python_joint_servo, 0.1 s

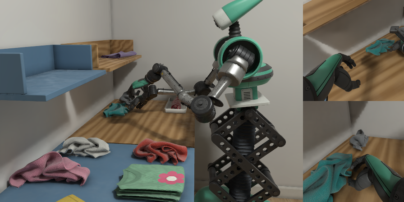R joints 34 13 -30 79 -24 -72 124, 659 -215 25, 65 14 -74, 20 -98 -1, 29, tips 15 25 124, 24 69 125, 6 69 125, -10 40 66, -21 39 59. L joints 40 32 -35 116 28 -75 45, 546 76 168, 14 -26 -95, -98 8 -16, 45, tips 15 -17 124, 24 -76 125, 6 -77 125, -10 -40 66, -21 -39 59. Torso joints 238. Base. Camera 243 1557 511, 15 -96 -23, -99 -15 0
right.servo_j([0.589, 0.234, -0.516, 1.387, -0.423, -1.263, 2.160])
right.gripper.move(0.029)
right.move_thumb(0.015, 0.025, 0.124)
right.move_index(0.024, 0.069, 0.125)
right.move_middle(0.006, 0.069, 0.125)
right.move_ring(-0.010, 0.040, 0.066)
right.move_little(-0.021, 0.039, 0.059)
left.servo_j([0.702, 0.557, -0.609, 2.016, 0.491, -1.308, 0.792])
left.gripper.move(0.045)
left.move_thumb(0.015, -0.017, 0.124)
left.move_index(0.024, -0.076, 0.125)
left.move_middle(0.006, -0.077, 0.125)
left.move_ring(-0.010, -0.040, 0.066)
left.move_little(-0.021, -0.039, 0.059)
torso.move(0.238)
base.move(0.000, 0.000, 0.000)

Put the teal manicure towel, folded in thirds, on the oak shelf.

right.servo_j([0.620, 0.212, -0.518, 1.327, -0.434, -1.247, 2.173])
right.move_index(0.023, 0.069, 0.126)
right.move_middle(0.006, 0.070, 0.125)
right.move_little(-0.021, 0.039, 0.060)
left.move_thumb(0.015, -0.016, 0.124)
left.move_middle(0.006, -0.076, 0.125)
